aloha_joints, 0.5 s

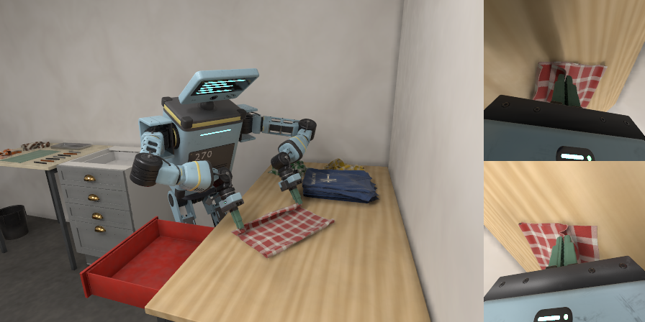R joints 107 34 -110 121 38 -76 10, 481 -121 861, 55 0 -83, -83 -1 -55, 3. L joints 104 50 -107 125 36 -71 -1, 488 211 861, 55 1 -83, 83 1 55, 3. Torso joints 439. Base. Camera 1352 -737 1448, -77 57 -29, 60 80 -5
[1.809, 0.876, -1.862, 2.175, 0.630, -1.236, -0.012, 0.02, 1.871, 0.586, -1.928, 2.120, 0.669, -1.333, 0.180, 0.02, 0.439, 0.000, 0.000, 0.000]

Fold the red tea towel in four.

[1.778, 0.876, -1.873, 2.185, 0.563, -1.238, 0.019, 0.00, 1.844, 0.580, -1.943, 2.127, 0.616, -1.344, 0.208, 0.00, 0.439, 0.000, 0.000, 0.000]
